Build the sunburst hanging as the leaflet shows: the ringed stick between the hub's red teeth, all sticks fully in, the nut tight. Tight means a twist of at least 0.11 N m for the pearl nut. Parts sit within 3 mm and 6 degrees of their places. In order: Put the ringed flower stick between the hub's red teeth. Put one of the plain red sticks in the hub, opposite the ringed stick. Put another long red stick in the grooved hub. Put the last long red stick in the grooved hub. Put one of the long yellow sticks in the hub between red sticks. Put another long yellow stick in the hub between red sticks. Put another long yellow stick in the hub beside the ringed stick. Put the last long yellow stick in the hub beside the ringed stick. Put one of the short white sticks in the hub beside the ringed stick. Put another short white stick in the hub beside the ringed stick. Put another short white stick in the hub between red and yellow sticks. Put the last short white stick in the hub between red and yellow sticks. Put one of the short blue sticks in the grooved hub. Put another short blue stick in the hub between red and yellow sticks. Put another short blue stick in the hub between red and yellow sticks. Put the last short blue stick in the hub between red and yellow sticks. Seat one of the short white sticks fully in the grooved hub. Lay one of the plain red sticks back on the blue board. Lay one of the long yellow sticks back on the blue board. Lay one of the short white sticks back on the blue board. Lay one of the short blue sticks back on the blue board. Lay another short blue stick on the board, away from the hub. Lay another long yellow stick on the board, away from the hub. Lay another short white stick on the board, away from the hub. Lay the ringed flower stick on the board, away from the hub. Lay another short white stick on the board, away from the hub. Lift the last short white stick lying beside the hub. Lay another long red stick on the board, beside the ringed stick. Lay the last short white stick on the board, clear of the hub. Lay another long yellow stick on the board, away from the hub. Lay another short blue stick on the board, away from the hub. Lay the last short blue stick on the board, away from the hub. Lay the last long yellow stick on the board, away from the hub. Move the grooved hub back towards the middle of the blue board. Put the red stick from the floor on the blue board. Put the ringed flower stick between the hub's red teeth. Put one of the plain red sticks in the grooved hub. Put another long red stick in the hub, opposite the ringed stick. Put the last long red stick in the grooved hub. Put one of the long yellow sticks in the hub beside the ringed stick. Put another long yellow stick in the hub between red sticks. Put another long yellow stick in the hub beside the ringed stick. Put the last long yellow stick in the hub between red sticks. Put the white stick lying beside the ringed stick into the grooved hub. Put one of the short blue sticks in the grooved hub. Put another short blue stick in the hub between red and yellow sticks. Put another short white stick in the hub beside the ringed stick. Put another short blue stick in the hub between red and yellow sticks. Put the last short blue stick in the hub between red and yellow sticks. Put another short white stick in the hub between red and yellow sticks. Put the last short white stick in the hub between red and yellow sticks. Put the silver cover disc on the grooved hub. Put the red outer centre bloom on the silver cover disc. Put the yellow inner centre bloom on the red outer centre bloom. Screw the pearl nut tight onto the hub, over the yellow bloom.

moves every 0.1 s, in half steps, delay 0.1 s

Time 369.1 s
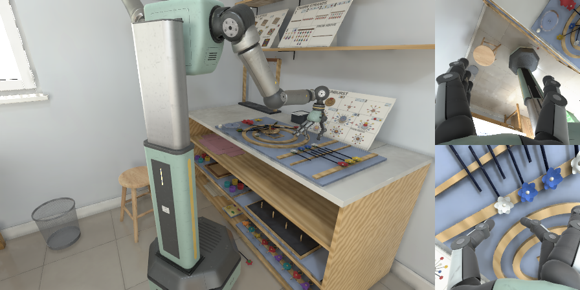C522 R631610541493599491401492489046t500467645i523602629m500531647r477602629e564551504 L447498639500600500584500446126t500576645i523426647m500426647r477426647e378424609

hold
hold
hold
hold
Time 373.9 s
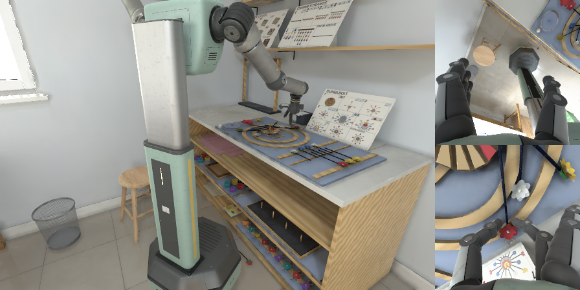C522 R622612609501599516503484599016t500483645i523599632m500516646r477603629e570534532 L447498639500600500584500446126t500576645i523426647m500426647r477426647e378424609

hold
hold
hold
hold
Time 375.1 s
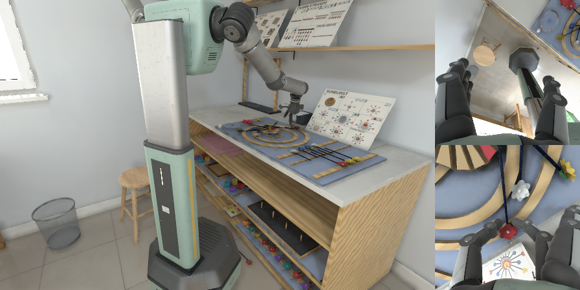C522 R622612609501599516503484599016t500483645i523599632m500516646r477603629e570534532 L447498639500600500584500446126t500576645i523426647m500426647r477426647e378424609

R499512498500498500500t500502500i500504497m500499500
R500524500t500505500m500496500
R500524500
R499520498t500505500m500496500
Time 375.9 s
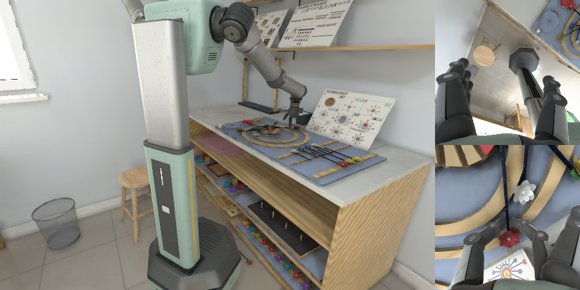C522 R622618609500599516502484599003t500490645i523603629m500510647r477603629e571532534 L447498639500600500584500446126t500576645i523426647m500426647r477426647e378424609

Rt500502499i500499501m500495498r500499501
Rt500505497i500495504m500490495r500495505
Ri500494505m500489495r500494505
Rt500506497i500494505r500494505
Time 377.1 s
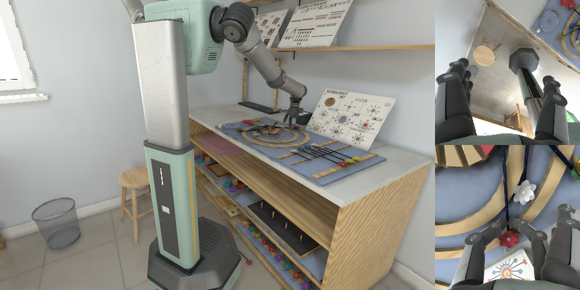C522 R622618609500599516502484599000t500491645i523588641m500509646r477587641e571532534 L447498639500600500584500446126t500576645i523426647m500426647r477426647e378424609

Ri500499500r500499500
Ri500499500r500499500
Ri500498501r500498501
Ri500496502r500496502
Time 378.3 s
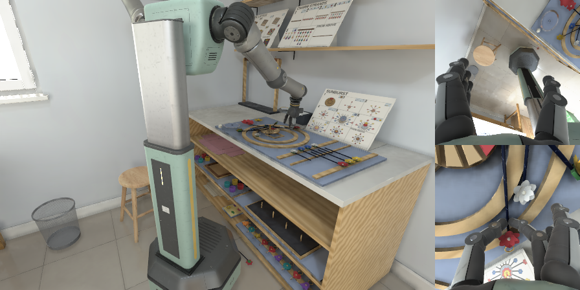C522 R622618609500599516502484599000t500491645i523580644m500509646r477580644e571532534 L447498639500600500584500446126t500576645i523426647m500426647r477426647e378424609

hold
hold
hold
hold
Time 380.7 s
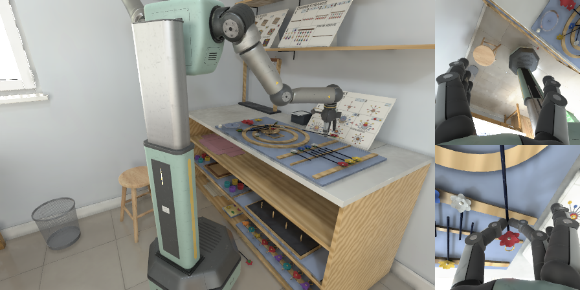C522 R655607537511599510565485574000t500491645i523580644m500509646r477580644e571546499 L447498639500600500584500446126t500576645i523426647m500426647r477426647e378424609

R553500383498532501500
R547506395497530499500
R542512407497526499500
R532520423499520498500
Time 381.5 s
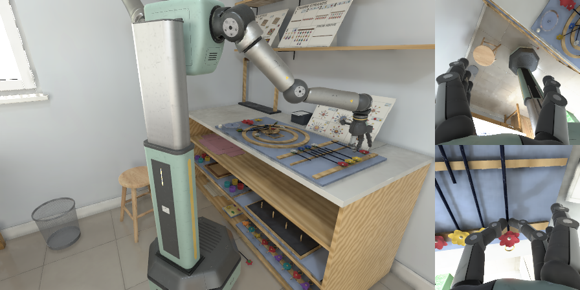C522 R670614505513599505585486551000t500491645i523580644m500509646r477580644e580540484 L447498639500600500584500446126t500576645i523426647m500426647r477426647e378424609

hold
hold
R498498501
hold
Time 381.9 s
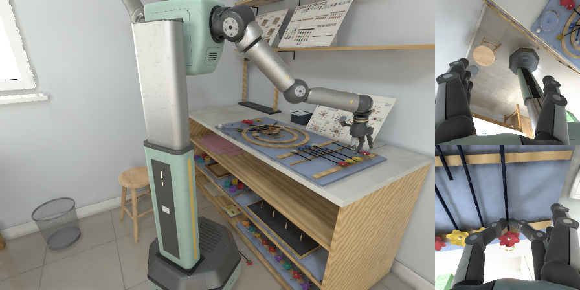C522 R670614505513599505585486550000t500491645i523580644m500509646r477580644e580540484 L447498639500600500584500446126t500576645i523426647m500426647r477426647e378424609

hold
hold
hold
hold
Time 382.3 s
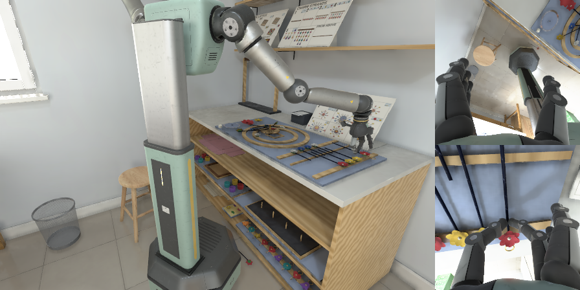C522 R670614505513599505585486550000t500491645i523580644m500509646r477580644e580540484 L447498639500600500584500446126t500576645i523426647m500426647r477426647e378424609

hold
hold
hold
hold
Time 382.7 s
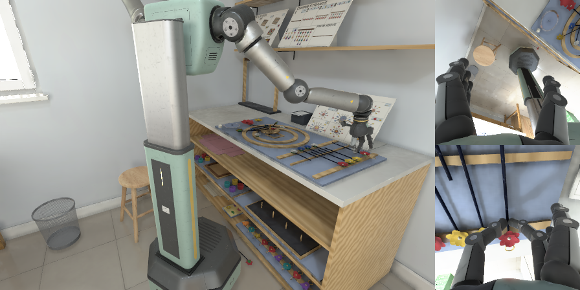C522 R670614505513599505585486550000t500491645i523580644m500509646r477580644e580540484 L447498639500600500584500446126t500576645i523426647m500426647r477426647e378424609

hold
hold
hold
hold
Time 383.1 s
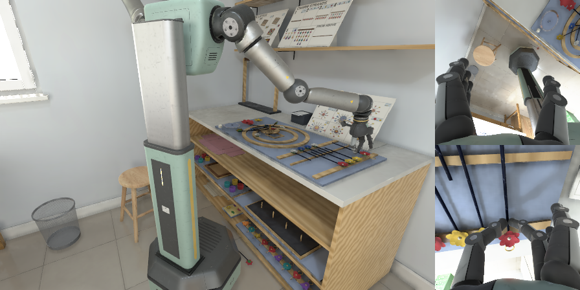C522 R670614505513599505585486550000t500491645i523580644m500509646r477580644e580540484 L447498639500600500584500446126t500576645i523426647m500426647r477426647e378424609

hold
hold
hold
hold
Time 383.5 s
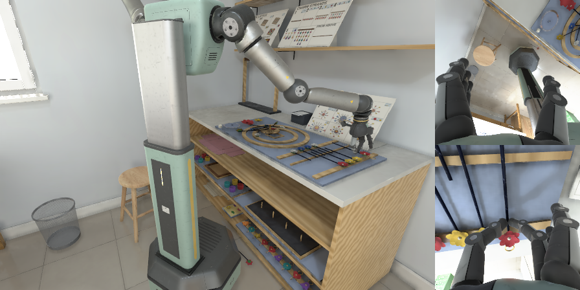C522 R670614505513599505585486550000t500491645i523580644m500509646r477580644e580540484 L447498639500600500584500446126t500576645i523426647m500426647r477426647e378424609

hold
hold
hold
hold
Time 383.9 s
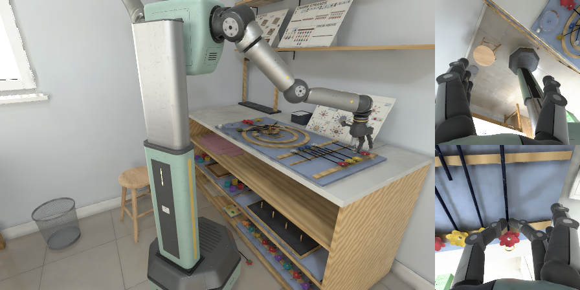C522 R670614505513599505585486550000t500491645i523580644m500509646r477580644e580540484 L447498639500600500584500446126t500576645i523426647m500426647r477426647e378424609

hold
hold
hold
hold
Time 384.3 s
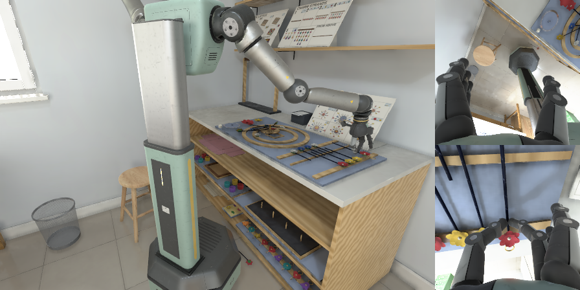C522 R670614505513599505585486550000t500491645i523580644m500509646r477580644e580540484 L447498639500600500584500446126t500576645i523426647m500426647r477426647e378424609

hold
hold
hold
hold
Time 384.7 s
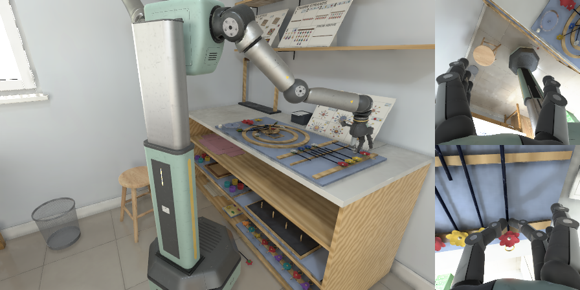C522 R670614505513599505585486550000t500491645i523580644m500509646r477580644e580540484 L447498639500600500584500446126t500576645i523426647m500426647r477426647e378424609

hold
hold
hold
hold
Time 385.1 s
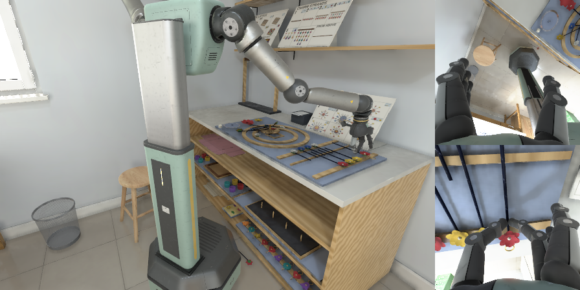C522 R670614505513599505585486550000t500491645i523580644m500509646r477580644e580540484 L447498639500600500584500446126t500576645i523426647m500426647r477426647e378424609

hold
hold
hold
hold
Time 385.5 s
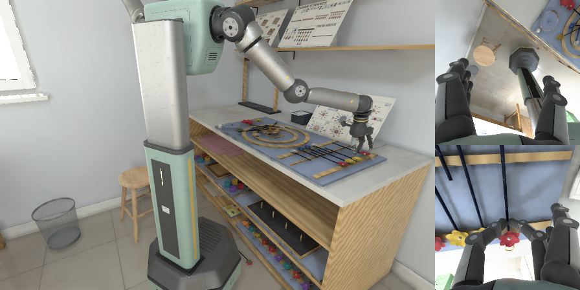C522 R670614505513599505585486550000t500491645i523580644m500509646r477580644e580540484 L447498639500600500584500446126t500576645i523426647m500426647r477426647e378424609

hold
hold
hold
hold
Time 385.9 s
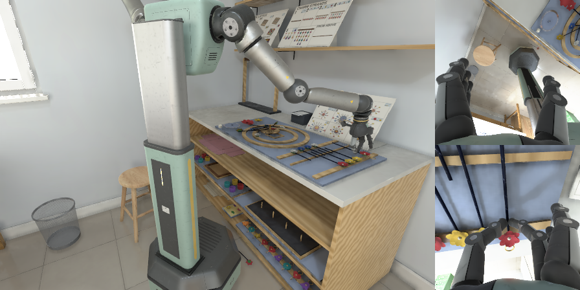C522 R670614505513599505585486550000t500491645i523580644m500509646r477580644e580540484 L447498639500600500584500446126t500576645i523426647m500426647r477426647e378424609

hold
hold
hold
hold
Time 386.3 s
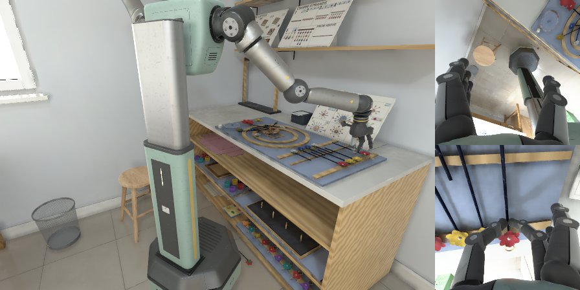C522 R670614505513599505585486550000t500491645i523580644m500509646r477580644e580540484 L447498639500600500584500446126t500576645i523426647m500426647r477426647e378424609

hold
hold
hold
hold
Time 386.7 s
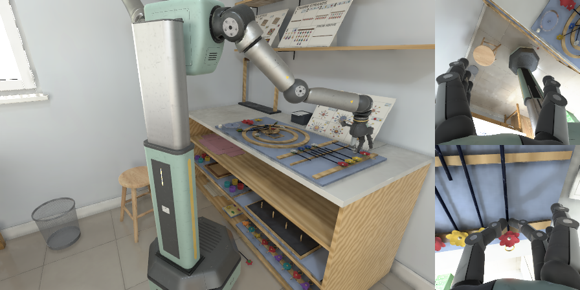C522 R670614505513599505585486550000t500491645i523580644m500509646r477580644e580540484 L447498639500600500584500446126t500576645i523426647m500426647r477426647e378424609

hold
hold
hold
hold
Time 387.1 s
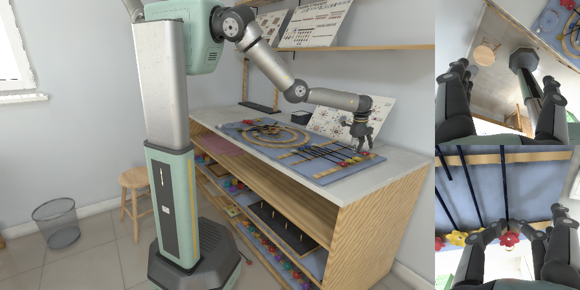C522 R670614505513599505585486550000t500491645i523580644m500509646r477580644e580540484 L447498639500600500584500446126t500576645i523426647m500426647r477426647e378424609

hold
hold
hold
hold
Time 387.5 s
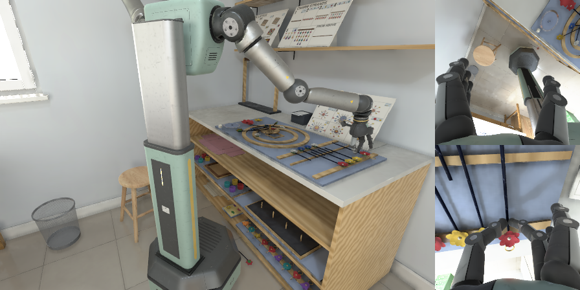C522 R670614505513599505585486550000t500491645i523580644m500509646r477580644e580540484 L447498639500600500584500446126t500576645i523426647m500426647r477426647e378424609

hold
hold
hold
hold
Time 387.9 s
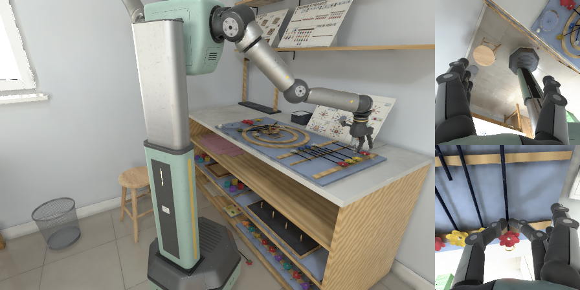C522 R670614505513599505585486550000t500491645i523580644m500509646r477580644e580540484 L447498639500600500584500446126t500576645i523426647m500426647r477426647e378424609

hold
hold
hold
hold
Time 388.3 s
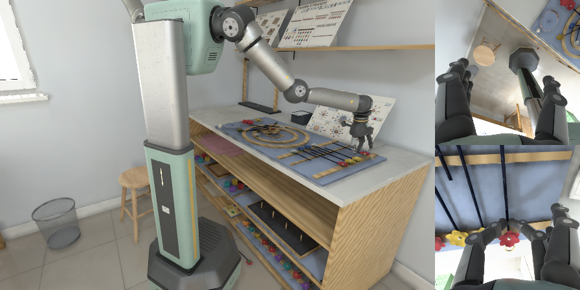C522 R670614505513599505585486550000t500491645i523580644m500509646r477580644e580540484 L447498639500600500584500446126t500576645i523426647m500426647r477426647e378424609

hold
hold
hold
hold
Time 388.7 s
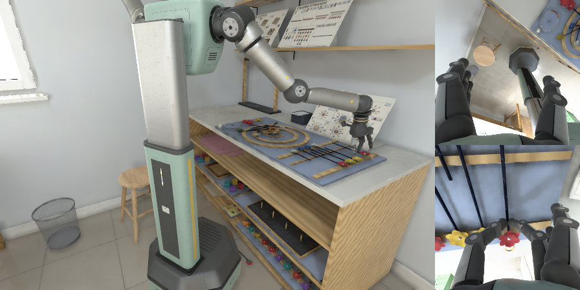C522 R670614505513599505585486550000t500491645i523580644m500509646r477580644e580540484 L447498639500600500584500446126t500576645i523426647m500426647r477426647e378424609

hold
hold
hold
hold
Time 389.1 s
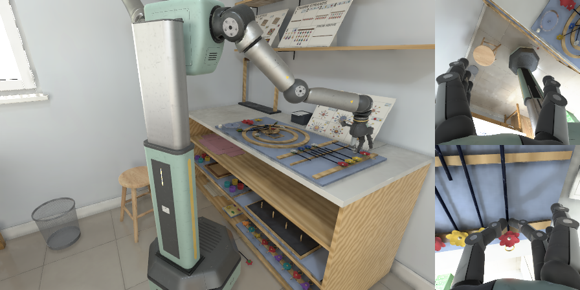C522 R670614505513599505585486550000t500491645i523580644m500509646r477580644e580540484 L447498639500600500584500446126t500576645i523426647m500426647r477426647e378424609

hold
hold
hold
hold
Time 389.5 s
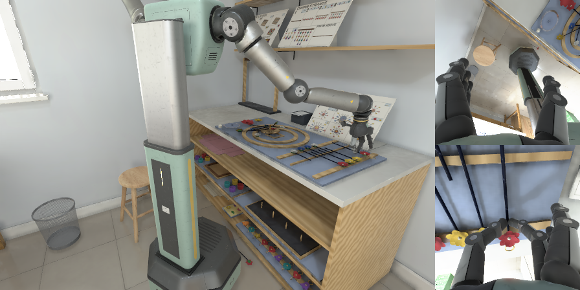C522 R670614505513599505585486550000t500491645i523580644m500509646r477580644e580540484 L447498639500600500584500446126t500576645i523426647m500426647r477426647e378424609

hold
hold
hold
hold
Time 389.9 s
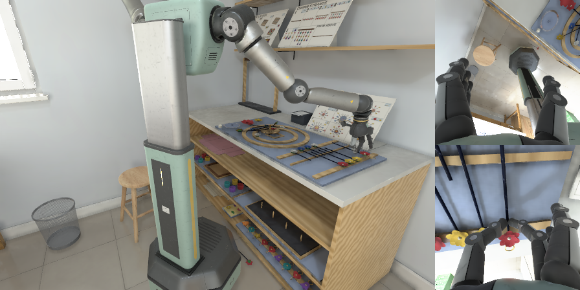C522 R670614505513599505585486550000t500491645i523580644m500509646r477580644e580540484 L447498639500600500584500446126t500576645i523426647m500426647r477426647e378424609

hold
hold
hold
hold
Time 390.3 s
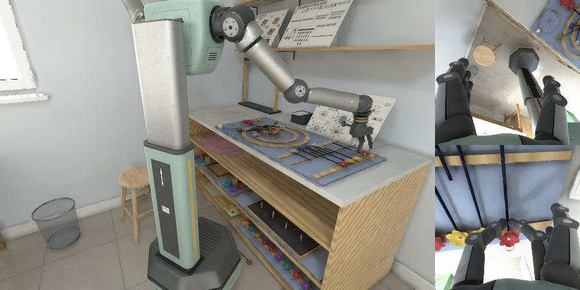C522 R670614505513599505585486550000t500491645i523580644m500509646r477580644e580540484 L447498639500600500584500446126t500576645i523426647m500426647r477426647e378424609

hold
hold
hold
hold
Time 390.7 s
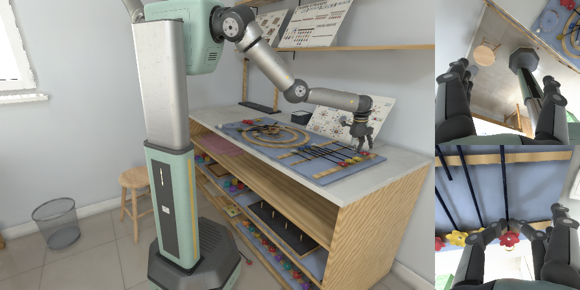C522 R670614505513599505585486550000t500491645i523580644m500509646r477580644e580540484 L447498639500600500584500446126t500576645i523426647m500426647r477426647e378424609

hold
R497504499
R498512501
R498514501
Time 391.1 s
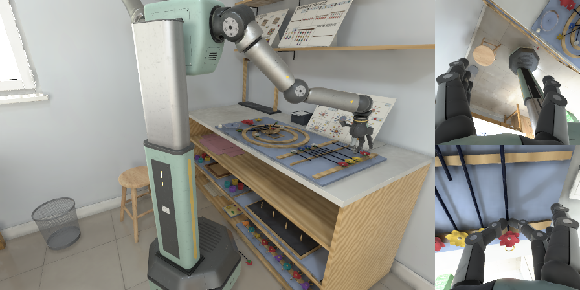C522 R670616505513599505585486550000t500491645i523580644m500509646r477580644e580539484 L447498639500600500584500446126t500576645i523426647m500426647r477426647e378424609

R498512501
R498506501
R497502499
hold
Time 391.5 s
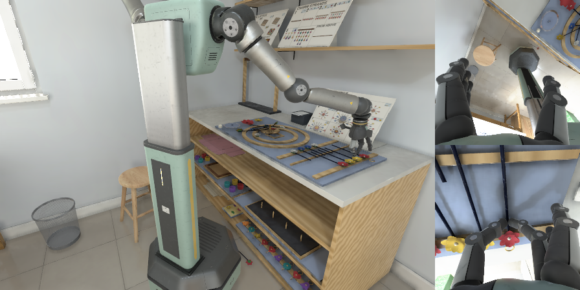C522 R671618505513599505585486550000t500491645i523580644m500509646r477580644e580539484 L447498639500600500584500446126t500576645i523426647m500426647r477426647e378424609

hold
R497498499t500507497i500499500m500491497r500499500
hold
R497498499501500502500
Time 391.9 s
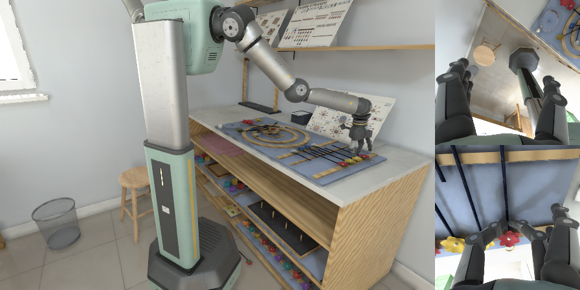C522 R671618505513599505585486550000t500491644i523579645m500509646r477579645e580539484 L447498639500600500584500446126t500576645i523426647m500426647r477426647e378424609

Ri500498501r500498501
hold
hold
Rt500503499i500500499m500495498r500500499
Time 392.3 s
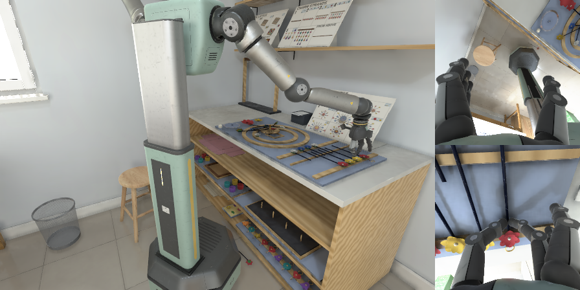C522 R671618505512599505585487550000t500491644i523578645m500509647r477578645e581539484 L447498639500600500584500446126t500576645i523426647m500426647r477426647e378424609

Rt500501500i500501499m500499500r500501499
Rt500499500m500501500
hold
Rt500499500i500501500m500501500r500501500
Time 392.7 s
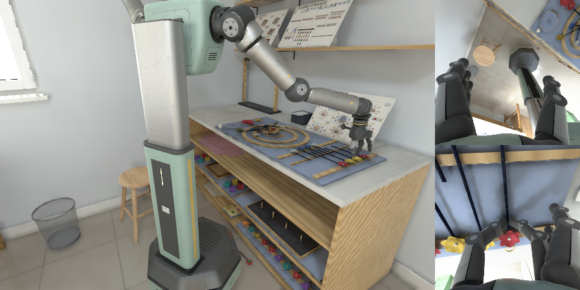C522 R671618505512599505585487550002t500490645i523578645m500510647r477578645e581539484 L447498639500600500584500446126t500576645i523426647m500426647r477426647e378424609

Rt500498500
Rt500495500m500505500
Rt500494500i500511494r500511494
Ri500514492r500514492
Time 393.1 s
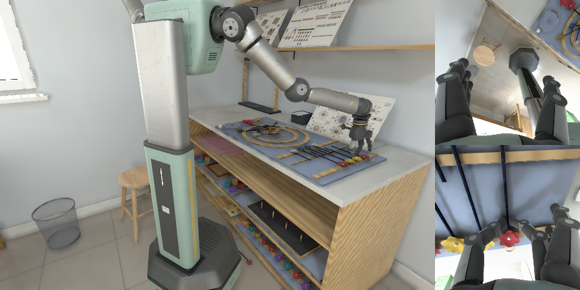C522 R671618505512599505585487550007t500488645i523579644m500512647r477579644e581539484 L447498639500600500584500446126t500576645i523426647m500426647r477426647e378424609

Rt500496500i500514492r500514492
Ri500513491r500513491
Ri500511492r500511492
Re504494495
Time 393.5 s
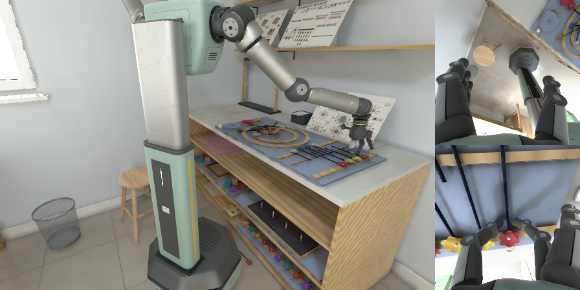C522 R671618505512599505585487550014t500483645i523598633m500515647r477598633e581539484 L447498639500600500584500446126t500576645i523426647m500426647r477426647e378424609

Re514484488
Ri500502498r500502498e520476486
Re522472486
R498496501e521470489
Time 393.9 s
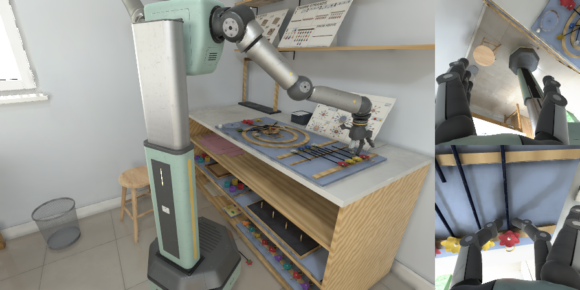C522 R670618505513599505585487550015t500483645i523602630m500515647r477602630e584534481 L447498639500600501584500446126t500576645i523426647m500426647r477426647e378424609

Re521472494
Re521472494
Re521472496
R497496499502500499500e519472497
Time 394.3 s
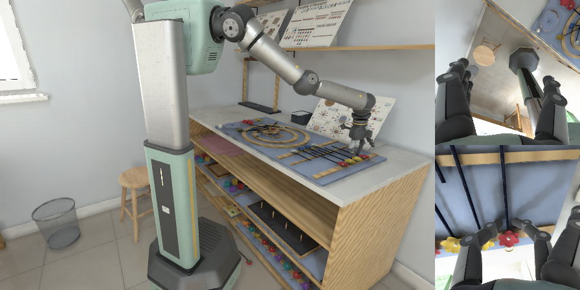C522 R670618505513599505585487550015t500483645i523603629m500515647r477603629e589529480 L447498639500600500584500446126t500576645i523426647m500426647r477426647e378424609

Re518474500
Re519476502
Re518476504
Re515478508
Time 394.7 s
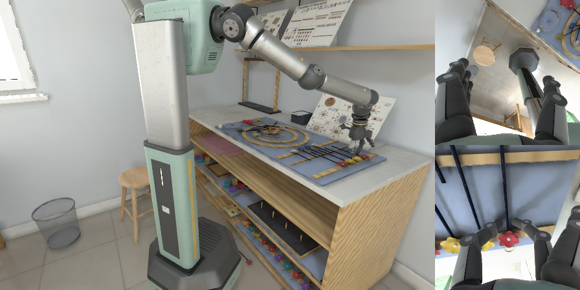C522 R670618505513599506585486550015t500483645i523603629m500515647r477603629e592524479 L447498639500600500584500446126t500576645i523426647m500426647r477426647e378424609

Re516478510
hold
R497496499e511484508
Re514480509
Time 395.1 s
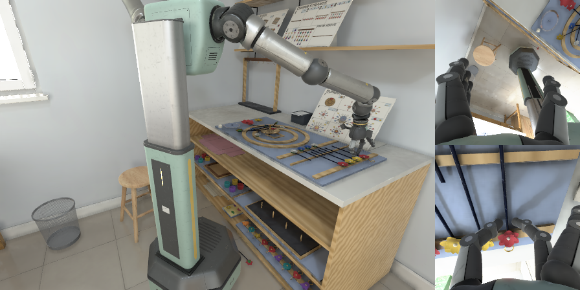C522 R670618505513599506585486550015t500483645i523603629m500515647r477603629e595520480 L447498639500600500584500446126t500576645i523426647m500426647r477426647e378424609

Re511480508
hold
R498496501e508486507
Re511482508
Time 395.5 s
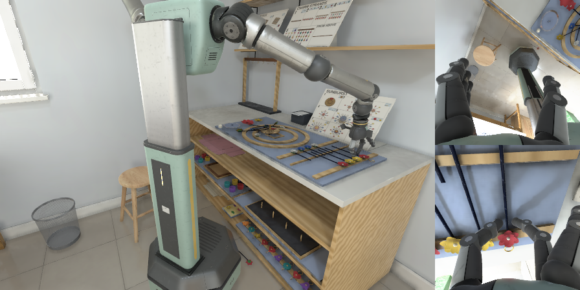C522 R671618505513599506586486550015t500483645i523603629m500515647r477603629e597516481 L447498639500600501584500446126t500576645i523426647m500426647r477426647e378424609

R497492499
R496484497
R496476500500498500500
R494466501
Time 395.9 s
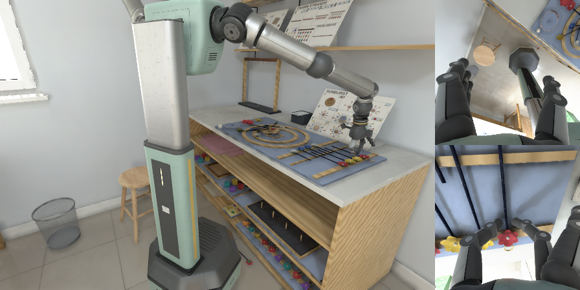C522 R671617505513599506585486550015t500483645i523603629m500515647r477603629e598514478 L447498639500600500584500446126t500576645i523426647m500426647r477426647e378424609

R489460505500494500500
R478460514500488500500e501476463
R465468524502480499500
R452480534502472499500
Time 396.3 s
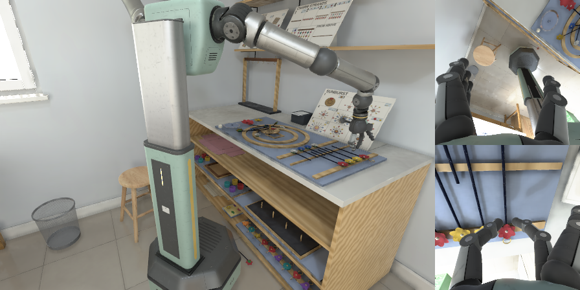C522 R668609508513599506582486556015t500483645i523603629m500515647r477603629e598509469 L447498639500600501584500446126t500576645i523426647m500426647r477426647e378424609

R440490544502464499500
R425494556502454499500
R414496564503446501500
R408496570503442501500
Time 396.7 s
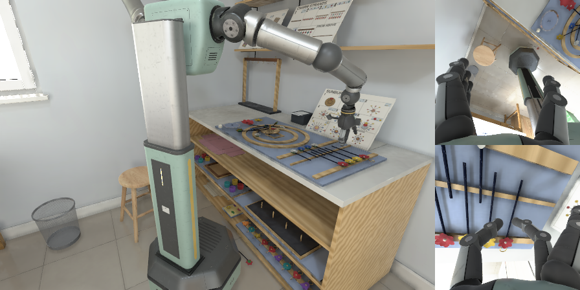C522 R651607520510599512556485581015t500483645i523603629m500515647r477603629e597507463 L447498639500600500584500446126t500576645i523426647m500426647r477426647e378424609

R404496572503440501500
R399498574503438501500
R400498576503436501500
R402498577503438501500
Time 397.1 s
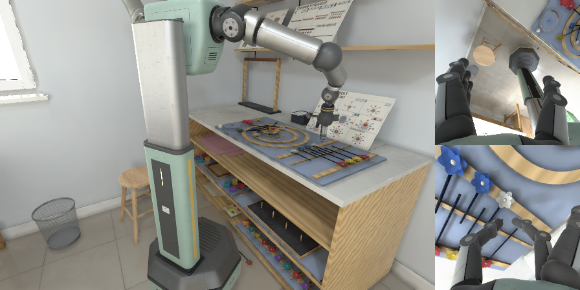C522 R630607537503599516513483598015t500483645i523603629m500515647r477603629e596509464 L447498639500600500584500446126t500576645i523426647m500426647r477426647e378424609

R402498577503438501500e502522539
R401498575503438501500e504522547
R403496574501438502500e501528555
R401498575501438502500
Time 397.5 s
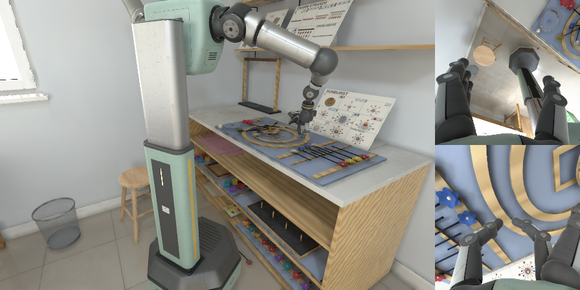C522 R611607552496598517473482595015t500483645i523603629m500515647r477603629e597514473 L447498639500600500584500446126t500576645i523426647m500426647r477426647e378424610

R401498578503438501500
R401498578502438504500
R402496577502438504500e496516592
R407498572501440502500e500498597
